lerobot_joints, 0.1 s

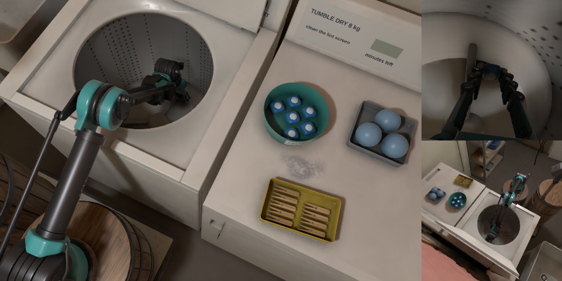R joints -95 74 143 -9 82 10, 187 765 36, 15 14 -98, 99 -9 14, 30. Camera 582 125 1410, -13 34 -93, 90 43 3
{"j1.pos": -94.6, "j2.pos": 74.4, "j3.pos": 142.5, "j4.pos": -9.4, "j5.pos": 82.4, "j6.pos": 9.7, "grip.pos": 26}

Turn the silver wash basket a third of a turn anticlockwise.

{"j1.pos": -96.2, "j2.pos": 74.1, "j3.pos": 142.9, "j4.pos": -6.6, "j5.pos": 79.7, "j6.pos": -5.7, "grip.pos": 25}
